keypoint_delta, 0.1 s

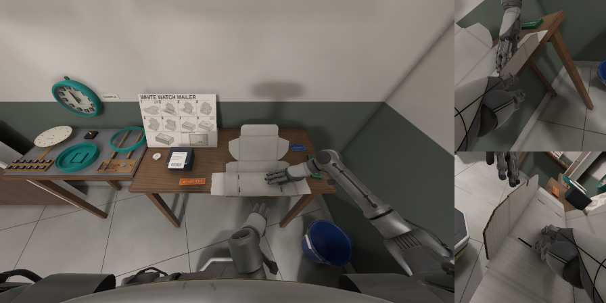R 312 696 384, -4 100 1, -100 -4 5, 39, tips 31 105 100, 29 155 104, 4 167 109, -19 156 105. L 112 666 157, 0 100 0, -49 0 -87, 39, tips 31 -105 101, 29 -155 105, 5 -166 110, -18 -153 110. Base. Head 0 49. Camera 1479, 0 75 66, 100 0 0

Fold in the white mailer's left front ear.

R494509498502497498532504494t500498502i500499501m512479519r500500501 L499501501497499496502499504t500500500i500500500m500500499r500497496 B500500500
